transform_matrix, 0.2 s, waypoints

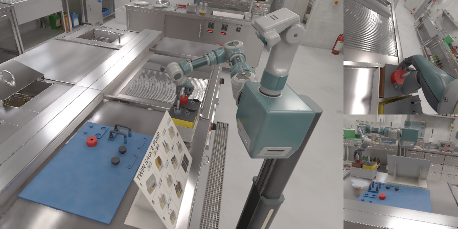R 239 -531 171, 0 -1 -100, -76 -65 1, 42, tips 15 19 124, 24 73 125, 7 78 126, -10 43 56, -22 42 51. Base. Camera 475 683 892, -12 -82 -57, -99 10 8
matrix: 0.649 -0.760 -0.004 0.239 -0.760 -0.649 -0.011 -0.531 0.005 0.010 -1.000 0.171; gripper: 0.042; thumb: 0.015 0.019 0.124; index: 0.024 0.073 0.125; middle: 0.007 0.078 0.126; ring: -0.010 0.043 0.056; little: -0.022 0.042 0.051
base: 0.000 0.000 0.000

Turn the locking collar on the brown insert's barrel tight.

matrix: 0.615 -0.788 -0.005 0.238 -0.788 -0.615 0.003 -0.529 -0.006 0.002 -1.000 0.172; gripper: 0.021; thumb: 0.025 0.043 0.117; index: 0.022 0.062 0.122; middle: 0.005 0.061 0.121; ring: -0.011 0.042 0.056; little: -0.021 0.041 0.051
